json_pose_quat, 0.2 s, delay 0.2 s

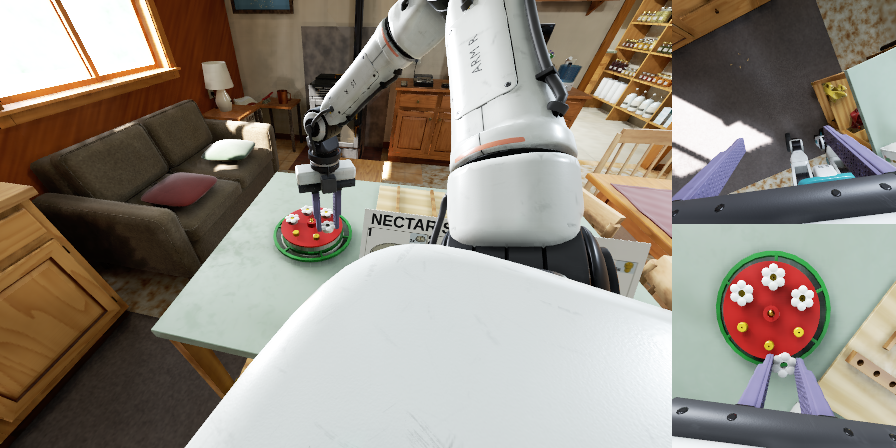R 369 -516 98, -2 0 -100, -76 -65 1, 35. L 464 177 409, 0 0 -100, 0 -100 0, 128. Base. Head -62 40. Camera 110 -75 527, 36 -68 -64, -88 -47 0
{"right": {"position": [0.369, -0.516, 0.098], "rotation": [0.002, 0.909, -0.417, -0.008], "gripper": 0.035}, "left": {"position": [0.464, 0.177, 0.409], "rotation": [0.000, -1.000, 0.000, -0.001], "gripper": 0.128}, "base": [0.000, 0.000, 0.000], "head": [-1.082, 0.697]}

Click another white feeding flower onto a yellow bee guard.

{"right": {"position": [0.451, -0.493, 0.091], "rotation": [-0.002, 0.926, -0.377, 0.000], "gripper": 0.002}, "left": {"rotation": [0.000, -1.000, 0.000, 0.000]}, "head": [-1.081, 0.697]}
